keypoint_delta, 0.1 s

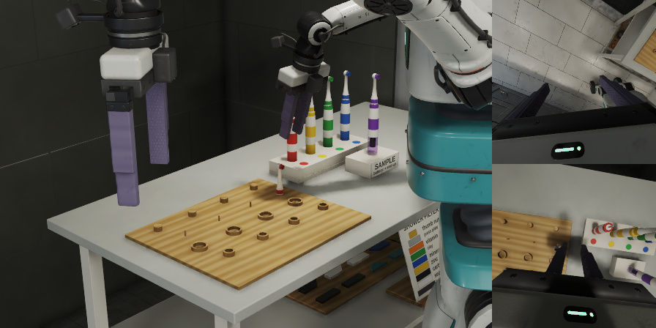R 92 619 1822, -19 96 18, 70 0 71, 35. L -135 377 954, 0 100 0, 17 0 99, 128. Base. Camera 769, -1 36 93, 100 2 0

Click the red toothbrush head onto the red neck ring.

R477519466498500499498500499 L500500500 B500500500
